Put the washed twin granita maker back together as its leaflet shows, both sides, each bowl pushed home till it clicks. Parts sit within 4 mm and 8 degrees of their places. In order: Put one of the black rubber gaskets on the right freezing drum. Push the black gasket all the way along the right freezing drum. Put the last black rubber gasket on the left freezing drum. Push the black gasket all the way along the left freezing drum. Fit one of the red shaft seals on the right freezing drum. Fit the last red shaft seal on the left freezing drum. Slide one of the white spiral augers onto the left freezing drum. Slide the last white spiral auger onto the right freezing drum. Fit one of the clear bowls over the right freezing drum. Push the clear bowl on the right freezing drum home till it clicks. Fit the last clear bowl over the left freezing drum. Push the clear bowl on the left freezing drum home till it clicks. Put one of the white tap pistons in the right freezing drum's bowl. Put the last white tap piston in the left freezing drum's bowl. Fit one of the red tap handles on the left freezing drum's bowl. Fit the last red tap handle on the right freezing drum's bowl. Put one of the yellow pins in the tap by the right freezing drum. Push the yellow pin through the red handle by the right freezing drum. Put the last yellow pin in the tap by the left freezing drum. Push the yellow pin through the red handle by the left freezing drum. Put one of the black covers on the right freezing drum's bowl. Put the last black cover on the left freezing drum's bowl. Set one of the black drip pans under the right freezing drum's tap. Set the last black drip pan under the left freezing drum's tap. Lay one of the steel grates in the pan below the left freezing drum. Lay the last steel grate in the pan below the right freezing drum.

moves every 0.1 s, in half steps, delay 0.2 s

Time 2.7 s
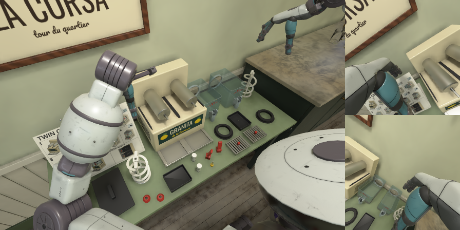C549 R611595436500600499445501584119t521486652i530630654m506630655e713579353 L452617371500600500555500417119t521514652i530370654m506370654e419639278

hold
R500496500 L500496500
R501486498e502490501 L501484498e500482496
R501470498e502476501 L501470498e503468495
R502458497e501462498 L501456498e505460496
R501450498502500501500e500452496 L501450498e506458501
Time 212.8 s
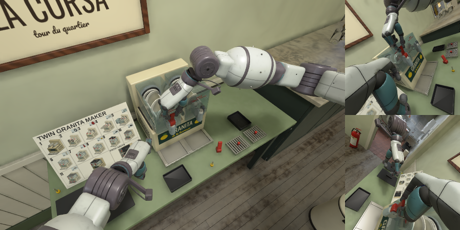C549 R497633366493599514410500457007t522537653i524574655m509556578e632603386 L472652326504597524483524405028t524476633i525408635m508446592e436585180

Rt500499500
Rt500499500i500501500
Rt501497500i500502500
Rt501493500i499509500m500498503
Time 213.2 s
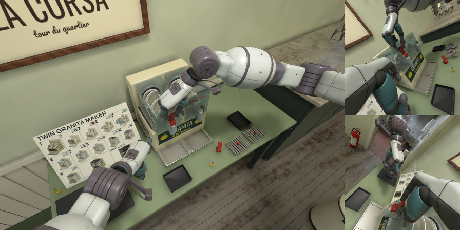C549 R497633366493599514410500457010t521535653i524575654m509556578e632604386 L472652326505597524483524405028t524476633i525408635m508446592e436585180

Rt500493500i498510500m500499504
Rt500496500i499508500m500499509
Rt499500500m500499509
Rt500502500m500498506
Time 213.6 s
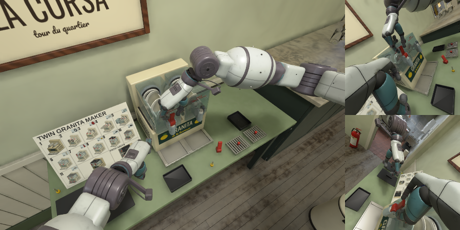C549 R497633366493599514410500457019t522529653i523583654m509555581e632604386 L472652326504597524483524405028t524476633i525408635m508446592e436585180

Rm500499504
Rm500500503
hold
Rm500501502
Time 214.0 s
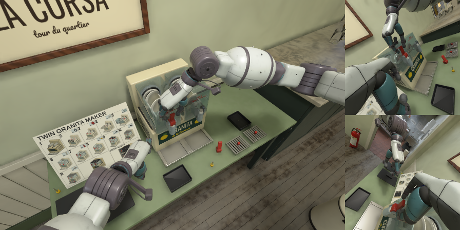C549 R497633366493599514410500457020t522530653i523587654m509553591e632604386 L472652326504597524483524405028t524476633i525408635m508446592e436585180

hold
R501498498 L498502499
R503478495 L492512493497496496500
R505456491 L486524485493490492500
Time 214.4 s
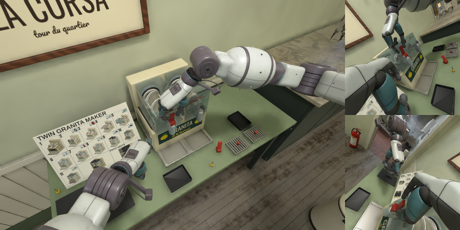C549 R497633366493599514410500457020t522530653i523587654m509554593e632604386 L472652326504597524483525405028t524476633i525408635m508446592e436585180

R511444481 L476538477486486488500
R520452468e508474509 L469548473483482486500
R540476461497504498500 L467552470482480483500
R557502463494508499500t500498500i500502500 L466554467482480483500
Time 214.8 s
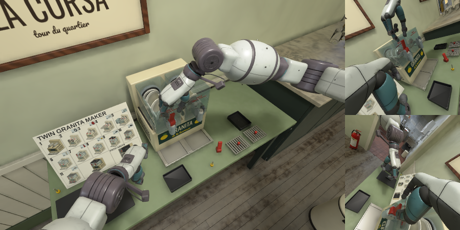C549 R498625364493599515410500457020t522530653i523587654m509554593e632600387 L469657323509598519490520403028t524476633i525408635m508446592e437584179

R566540484492510498500 L466556467482480483500
R567568508490512497500 L465554469482478483500
R568582522490514497500 L465556469479478484500
R567584524490514497500 L465558469479480484500
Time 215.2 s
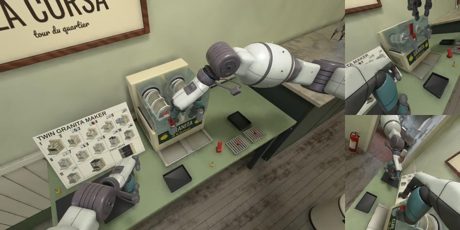C549 R511627358495599511407499463022t521528653i523588654m509554593e642601386 L461670315521597508509506401028t524476633i525408635m508446592e437583177

R566582521489514496500 L465554469483482486500
R567582519488514498500 L468548471485482487500
R567582519489514499500 L476538477488486489500
R568584522490514497500 L485526487491490492500
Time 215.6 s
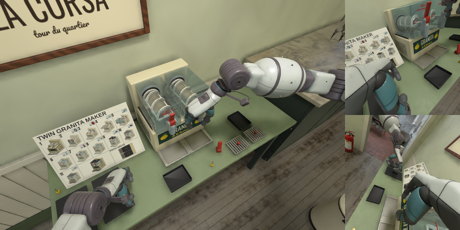C549 R525645362498600503404499473023t521528653i523589654m509554593e660607381 L454682308532595498523490403028t524476633i525408635m508446592e438585177

R567584524490514497500 L492512493
R567584524490514497500e568500469
R568582522490514497500e564498472 Le496494503
R567580519492514498500e561500470
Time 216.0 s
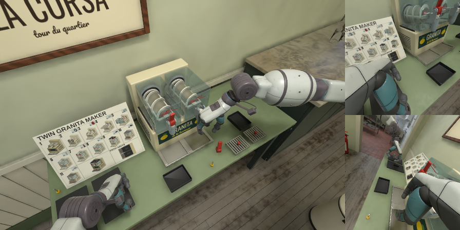C549 R538661366500600497402499482023t521528653i523589654m509554593e676611373 L452687305537593496529484406028t524476633i525408635m508446592e438587177

R565582518492514498500e553502470 L500502500
R560572520492514498500
R548560516492510498500
R534544512494506499500
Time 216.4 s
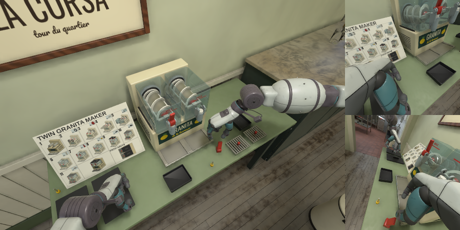C549 R554680371501599489400500494023t521528653i523589654m509554593e689610367 L451687305537593495528484405028t524476633i525408635m508446592e438586178

R517522507498504499500
hold
R500500500
hold
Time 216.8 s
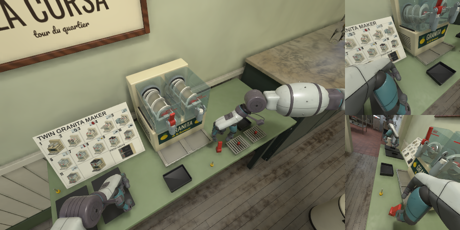C549 R560688373501599485400501499023t521528653i523589654m509554593e694610364 L451687305537593495528484405028t524476633i525408635m508446592e438586178

hold
hold
hold
hold
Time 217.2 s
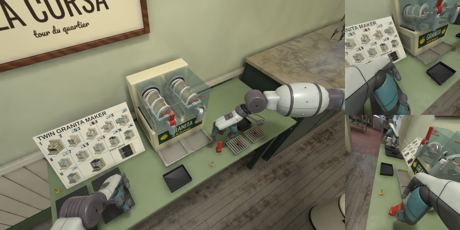C549 R560688373501599486400501499023t521528653i523589654m509554593e694610364 L451687305537593495528484405028t524476633i525408635m508446592e438586178

R500514500
R500528500500502500500
R501538498
R500536500
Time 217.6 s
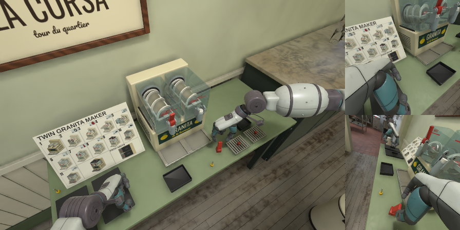C549 R560689373501599486400501499023t521528653i523589654m509554593e694611364 L451687305537593495528484405028t524476633i525408635m508446592e438586178

R500530500
R500522500
R500512500
hold
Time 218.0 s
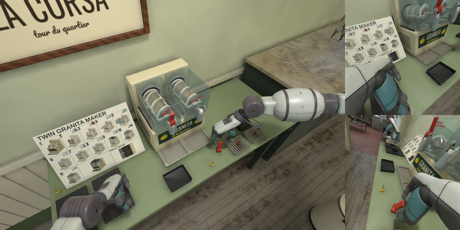C549 R560697373501599485400501500023t521528653i523589654m509554593e693614362 L451687305537593495528484405028t524476633i525408635m508446592e438586178

hold
Rt500501500
Rt500505500i500496500
hold
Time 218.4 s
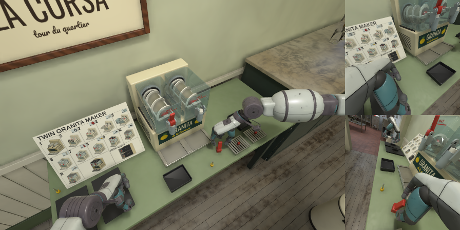C549 R560698373501599485400501500023t521528653i523589654m509554593e693615362 L451687305537593495528484405028t524476633i525408635m508446592e438586178

hold
Rt500503500i500496500
Rt500503500
Rt500503500i501496500
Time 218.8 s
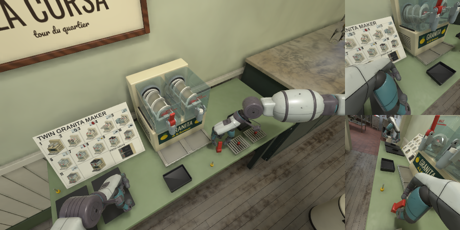C549 R560698373501599486400501500016t522533653i523585654m509554593e693615362 L451687305537593495528484405028t524476633i525408635m508446592e438586178

Rt500503500i501496500
Rt499503500i500496500
Rt500503500i500497500
Rt500503500i500496500
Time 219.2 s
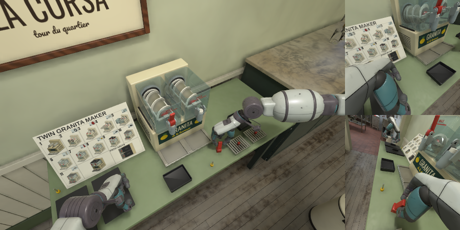C549 R560698373501599486400501500010t522536653i524580655m509554593e693615362 L451687305537593495528484405028t524476633i525408635m508446592e438586178

Rt500504500i500501500
Rt501506498i501494498m500500499
Rt501513496i502486496m500500496
Rt502518494i504479493
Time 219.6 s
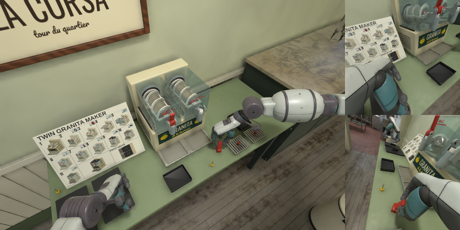C549 R560698373501599486400501500007t521539653i523579655m509554593e693615362 L451687305537593495528484405028t524476633i525408635m508446592e438586178

Rm500500496
R500498500t502519494i503481494m500500496
R500488500m500500496
R500478500m500500496
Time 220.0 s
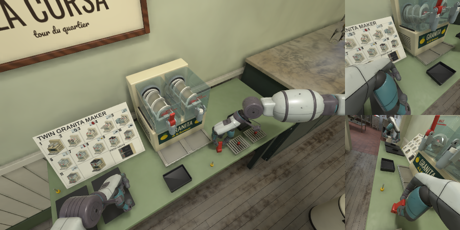C549 R560698373501599486400501500005t522540653i525576654m509554588e693615362 L451687305537593495528484405028t524476633i525408635m508446592e438586178

R500468500
R500466500m500500496
R499466502
R500470500m500500497
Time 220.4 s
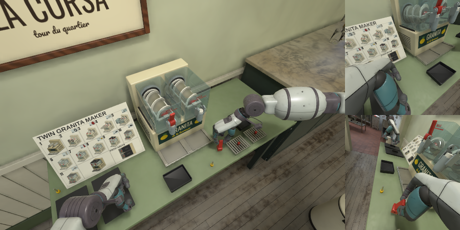C549 R560693373501599486400501500005t521540653i524576654m509554584e694613363 L451687305537593495528484405028t524476633i525408635m508446592e438586178

R500482500m500501497
hold
hold
hold
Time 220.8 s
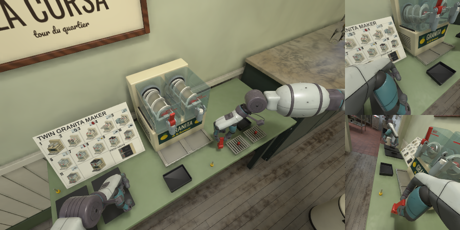C549 R560688373501599486400501499005t521540653i524576654m509555579e695611363 L451687305537593495528484405028t524476633i525408635m508446592e438586178

hold
R501500498499508502500
R501500498499516502500
R503502499500526500500
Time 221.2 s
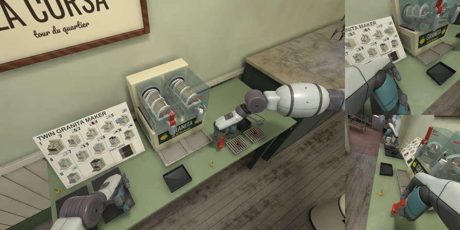C549 R560688373501599486400501499005t521540653i524576654m509555579e694611363 L451687305537593495528484405028t524476633i525408635m508446592e438586178

R504500500500534500500
R504502497500536500500
R504502497502536501500
R503500499502538501500
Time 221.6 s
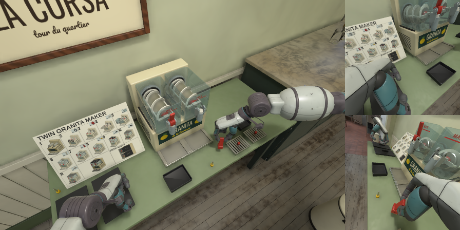C549 R560688373498599485402501517005t521540653i524576654m509555579e697612360 L451687305537593495528484405028t524476633i525408635m508446592e438586178

R503500499502538501500
R502502497502538501500
R504502497502538501500
R504502497502538501500e502530471
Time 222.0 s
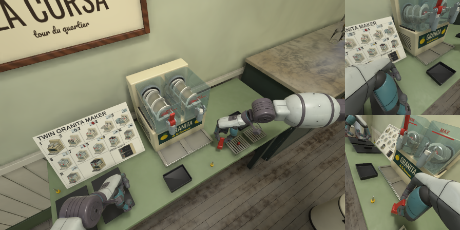C549 R561688372494599486410501544005t521540653i524576654m509555579e701616355 L451687305537593495528484405028t524476633i525408635m508446592e438586178

R502502497502538501500t504519494m500501500
R502502497501538498500
R502502497501538498500
R502502497502536501500
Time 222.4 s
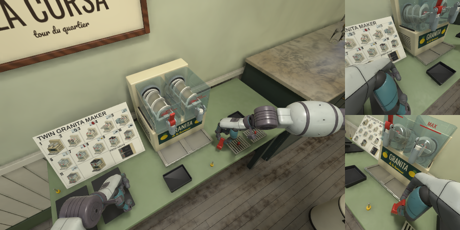C549 R561689372489599488428500570006t522540653i524576654m509556578e701623348 L451687305537593495528484405028t524476633i525408635m508446592e438586178

R504502497503538499500
R502502497501538498500
R500504496501538498500
R501510498501536498500
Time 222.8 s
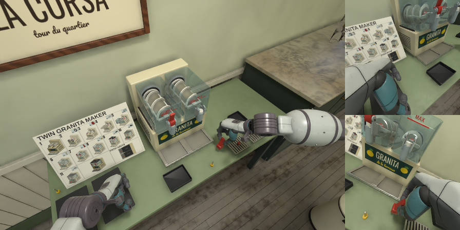C549 R562689372486599492451500587006t522540653i524576654m509556579e699631341 L451687305537593495528484405028t524476633i525408635m508446592e438586178

R502518497501532498500
R502532497501520498500e481528476
R499544497501508498500e489516482
R500538500e495508488
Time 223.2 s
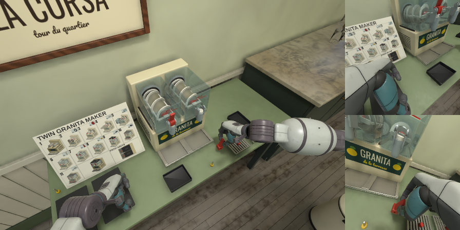C549 R562691371484599495473500596006t522540653i524576654m509556579e694640334 L451687305537593495528484405028t524476633i525408635m508446592e438586178

R500524500t502514496i502486495e498506492
R499512497500500500500t501505499i501495499e499504497
Rt500499500i500501500
R500502500
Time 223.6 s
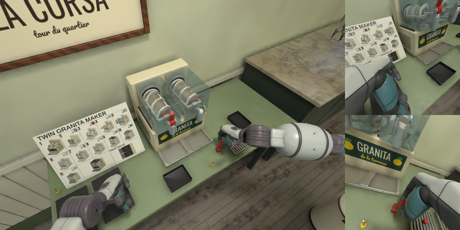C549 R562698372485599496475500597006t522540653i524576654m509556579e693643331 L451687305537593495528484406028t524476633i525408635m508446592e438586178

Rt500499500
Rt500499500i500501500
Rt500497500i499503500
Rt500493500i499507500m500499504
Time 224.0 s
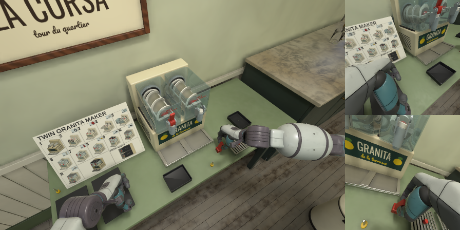C549 R562698372485599496475500597009t522538653i524578655m509556579e693643331 L451687305537593495528484405028t524476633i525408635m508446592e438586178

Rt500491500i499509500m500498508
Ri499506500m500498509
Ri499503500m500500508
Rm499500506
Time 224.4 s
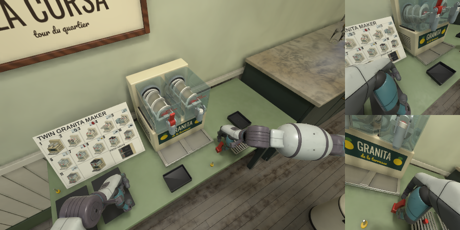C549 R562698371485599496475500597020t522530653i523587655m509554585e693643331 L451687305537593495528484405028t524476633i525408635m508446592e438586178

Rm500500503
Rm500500502
hold
hold
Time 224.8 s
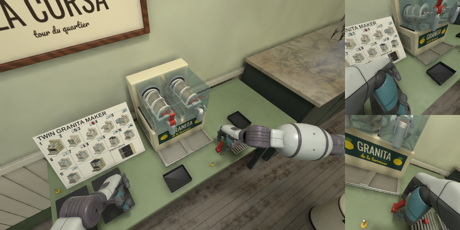C549 R562698372485599496475500597022t522528653i522588655m509554591e693643331 L451687305537593495528484405028t524476633i525408635m508446592e438586178

hold
hold
R500476500m500500501 L505486512504502500500
R500452500499496497500 L511468525511504501500
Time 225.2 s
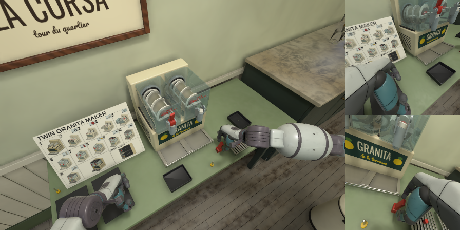C549 R562698372485599496475500597023t522528653i522588655m509554592e693643331 L451687305537593495528484405028t524476633i525408635m508446592e438586178

R497446501499486493500 L517450539518506505500
R497458501496478486500 L523442549519508506500
R497472501495472484500e492468551 L524436555522510506500
R495482502494468483500 L525434558524510507500
